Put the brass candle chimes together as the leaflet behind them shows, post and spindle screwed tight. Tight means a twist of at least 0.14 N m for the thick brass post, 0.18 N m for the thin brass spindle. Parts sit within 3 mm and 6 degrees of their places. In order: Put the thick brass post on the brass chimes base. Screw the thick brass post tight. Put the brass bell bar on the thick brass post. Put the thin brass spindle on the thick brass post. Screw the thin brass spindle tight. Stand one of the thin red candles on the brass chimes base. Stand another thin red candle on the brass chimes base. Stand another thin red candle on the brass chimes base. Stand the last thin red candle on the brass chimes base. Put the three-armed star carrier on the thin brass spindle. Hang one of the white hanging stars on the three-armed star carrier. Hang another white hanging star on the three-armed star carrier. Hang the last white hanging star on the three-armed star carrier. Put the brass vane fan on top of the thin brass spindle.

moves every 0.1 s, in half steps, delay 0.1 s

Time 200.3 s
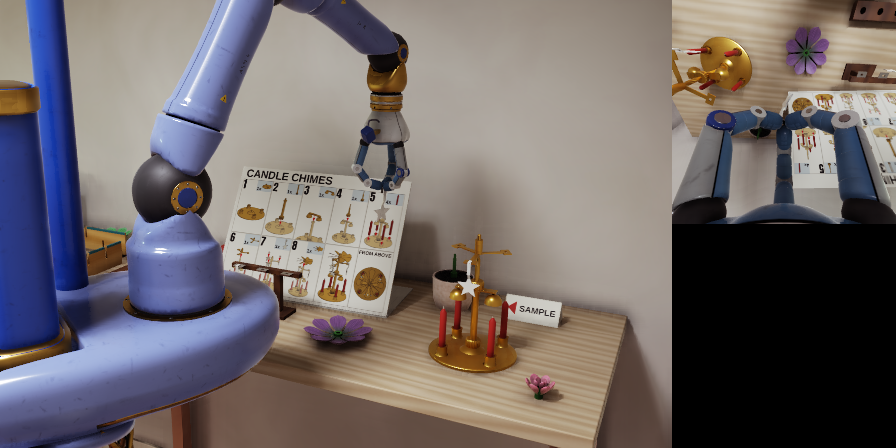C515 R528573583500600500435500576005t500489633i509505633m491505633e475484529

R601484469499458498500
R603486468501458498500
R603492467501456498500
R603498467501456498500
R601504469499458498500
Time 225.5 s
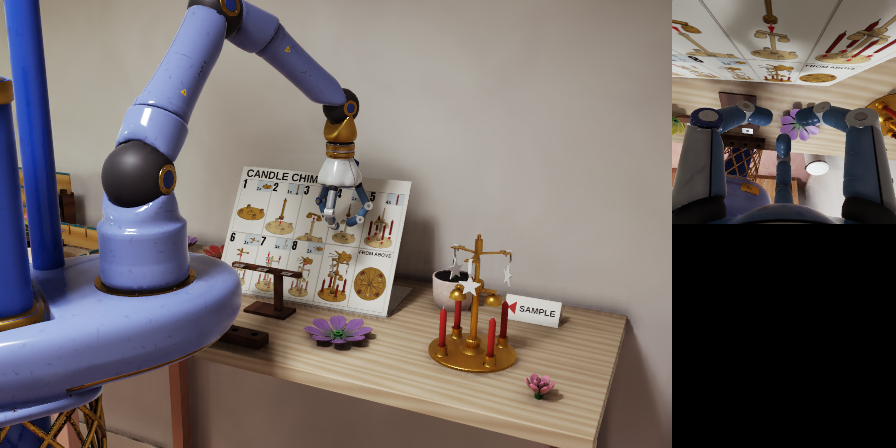C515 R502603620500600500564500423029t500478633i519511632m480511633e446495581

hold
hold
hold
hold
R480504504500498500500
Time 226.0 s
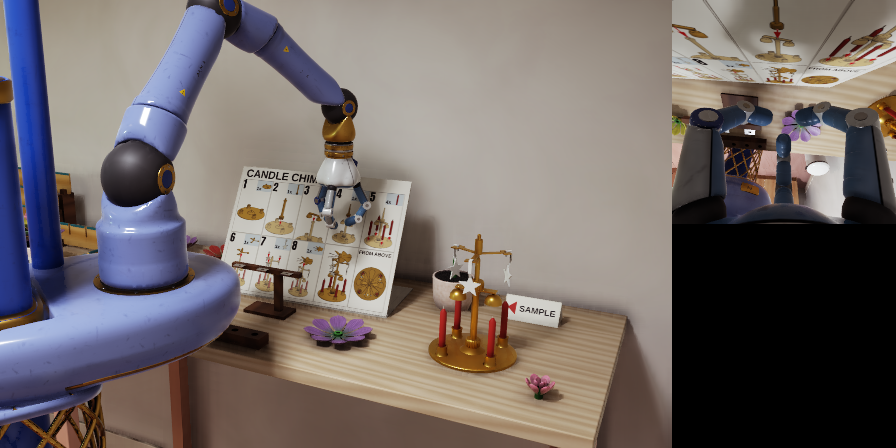C515 R502603620500600500564500423029t500478633i519511632m480511633e446495581

R457508509
R431512513500496500500
R412514519500494500500
R400518522500492500500
R398520523500492500500
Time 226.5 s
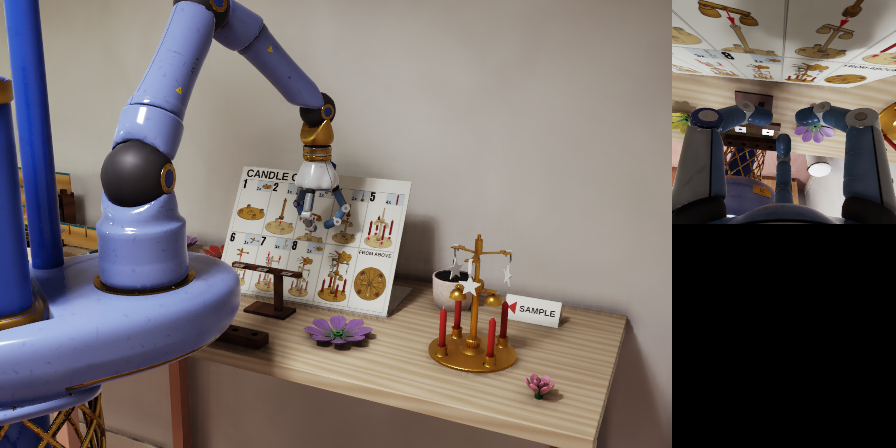C515 R485606623500600500567500426029t500478632i519511632m480511633e436492581

R396520523500492500500
R397520527500492500500
R399520533500492500500
R400520537499494502500
R402520541501494502500
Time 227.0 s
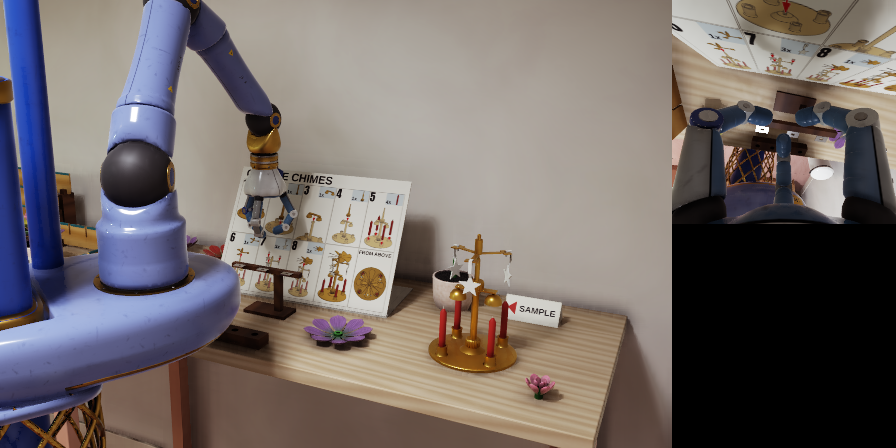C515 R457612631501600500572500431029t500478633i519511632m480511633e423492583

R403520544500492500500
R404520550500492500500
R408520553501492502500
R411520557501492502500
R414520560502492499500
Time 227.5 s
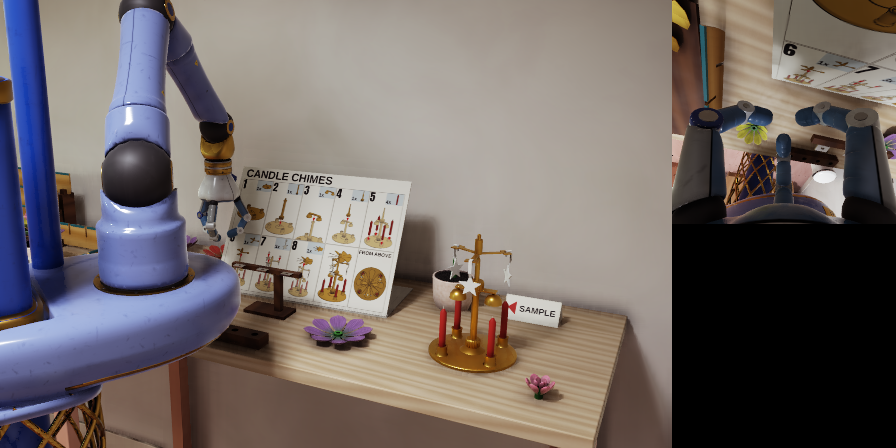C515 R431617645500600499577500436029t500478633i519511632m480511633e411499590

R415520566502492499500
R419520569502494501500
R422520572502494501500
R424520573502492501500
R425522577501492502500
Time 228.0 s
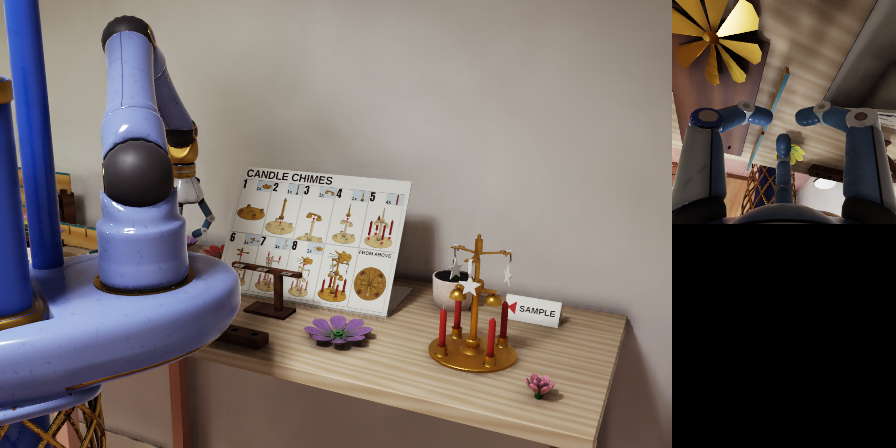C515 R409623663500600500581499441029t500478633i519511632m480511633e401514599

R429526576502492501500
R439530569502494501500
R450530557502496501500
R469526537
R485522519
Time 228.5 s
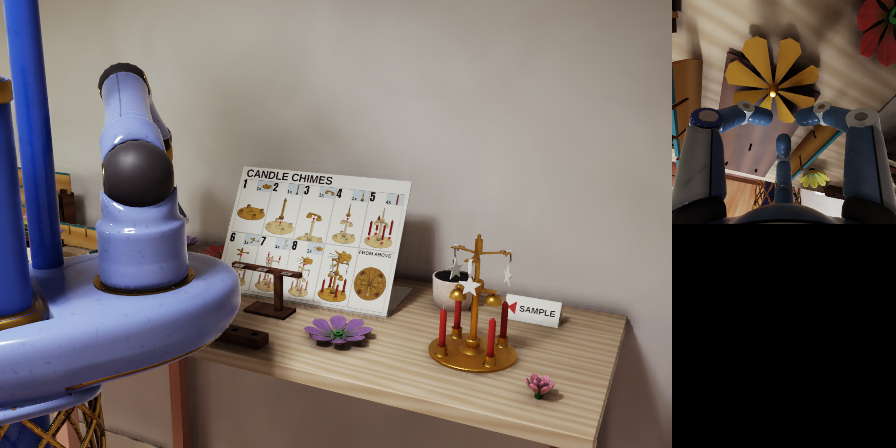C515 R392630681500600499584499446029t500478633i519511632m480511633e397535607

R496512507
R501506504
hold
hold
hold
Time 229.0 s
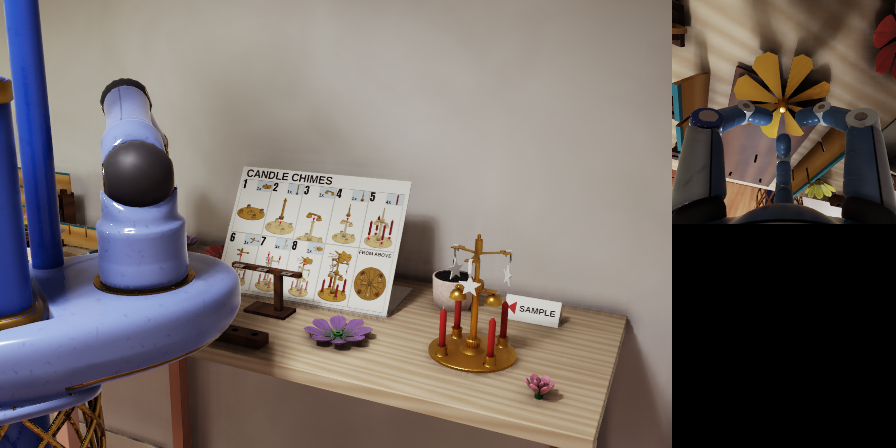C515 R391633682500600500584500446029t500478633i519511632m480511633e397538608

R500486500
R500478500499500498500
R499492498
R500514500
R500516500
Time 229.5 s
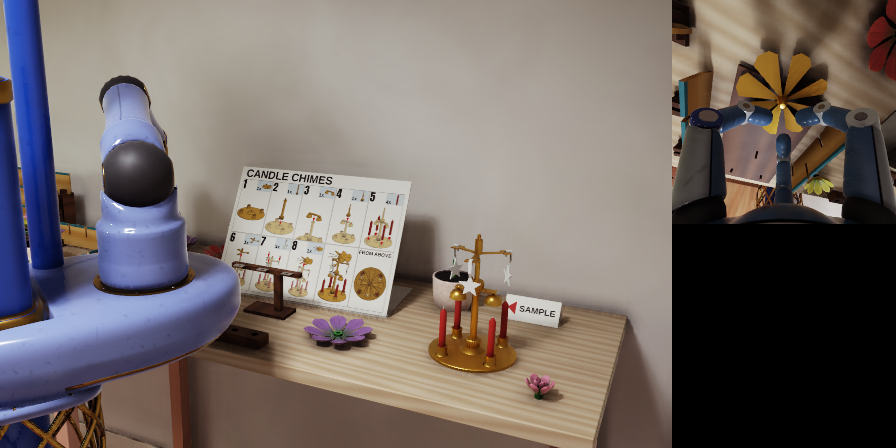C515 R391632682500600500584500446029t500478633i519511632m480511633e397537608

R500506500
hold
R500500500
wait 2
R499512498
R499526498
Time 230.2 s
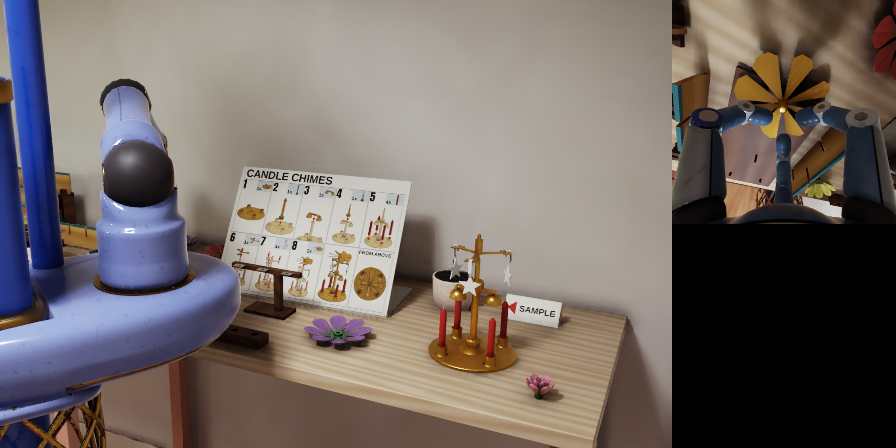C515 R391633682500600500584500446029t500478633i519511632m480511633e397538608

R499538498
R499542498502498501500
R500536500
R500524500
R500512500500500500500
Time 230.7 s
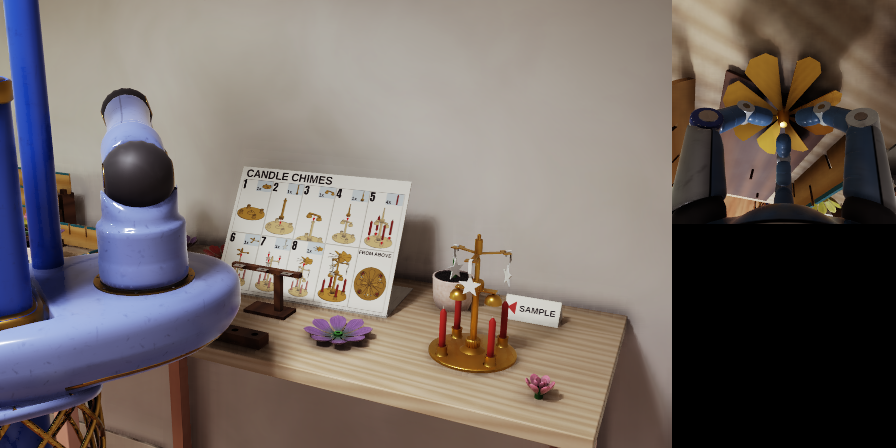C515 R390643682500600501585500447029t500478633i519511632m480511633e397544609

hold
hold
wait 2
Rt500503500i498498500m503499500
Rt500505500i496497500m505498500
hold
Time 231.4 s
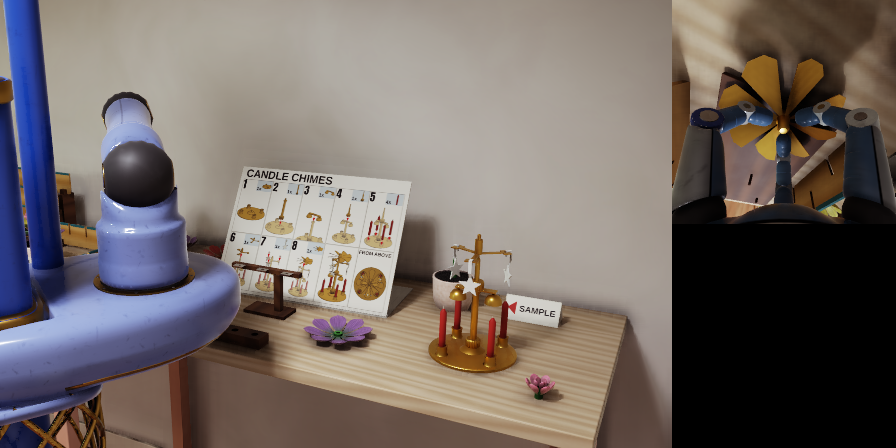C515 R390644682500600501585500447025t500480632i518510632m482510633e397544609

Rt500504500i496498500m504497500
Rt500504500i496498500m504497500
Ri496498500m504497500
Rt500504500i496498500m505498500
Rt500504500i496498500m505498500
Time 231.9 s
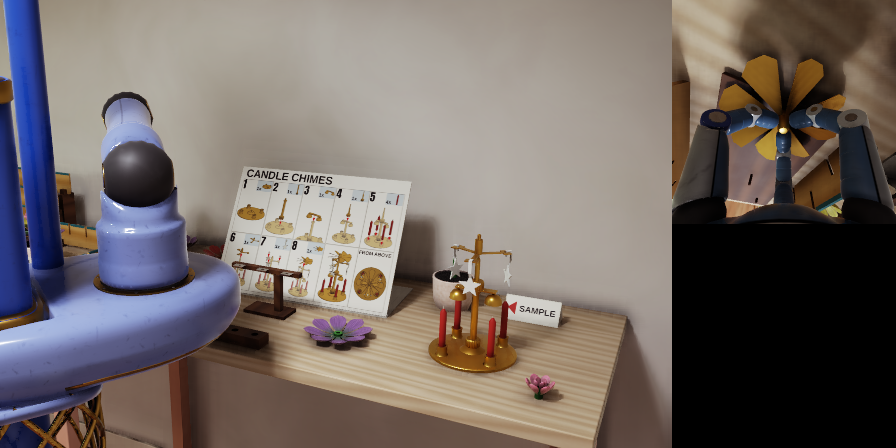C515 R390644682500600500585500447012t500485633i512507632m488507633e397544609

Rt500499500i496498500m500500499
Rt500501499i498499499m502498498
Rt500503497i496497496m505497495
Rt500503498i497498497m505497497
hold
Rm504498498
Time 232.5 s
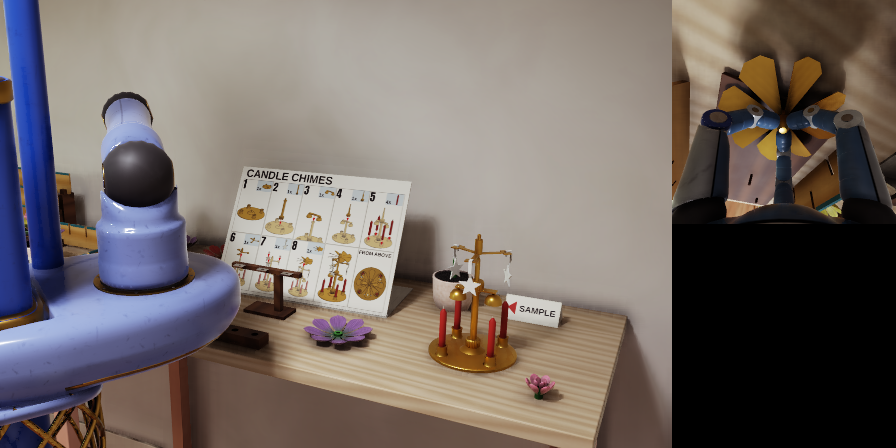C515 R390644682500600500585500447010t500486632i511506632m489506632e397544609

hold
hold
R499478498
R503454495
R514430483
R527418467
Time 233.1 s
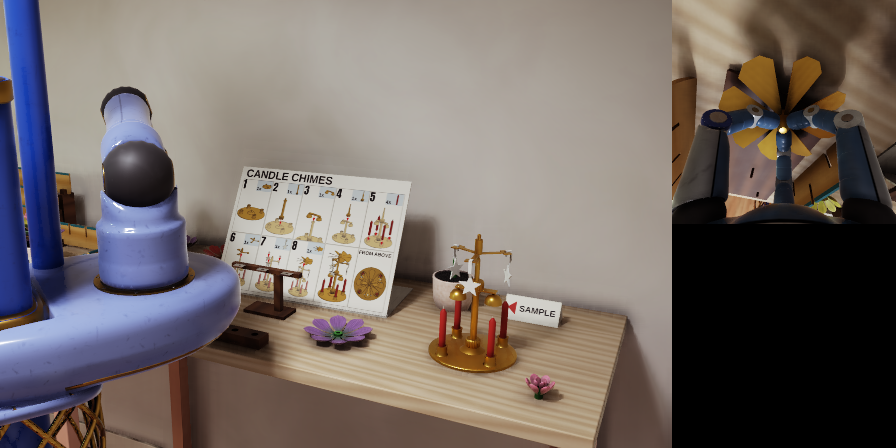C515 R391637681500600501585500447010t500486632i511506632m489506632e397536607

R544422445
R556438429t500503498m504497497
R565454419i496498497
R569466416m505496497
R570472416498498499500e524430455
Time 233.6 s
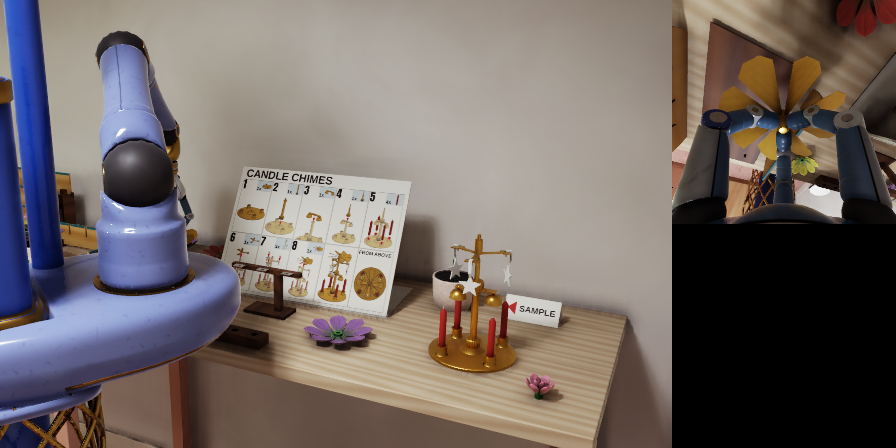C515 R404621664500600502585501447010t500486632i511506632m489506632e402509595

R572472415e526438454
R573472417i495498497
R575474418
R578474420
R580474421
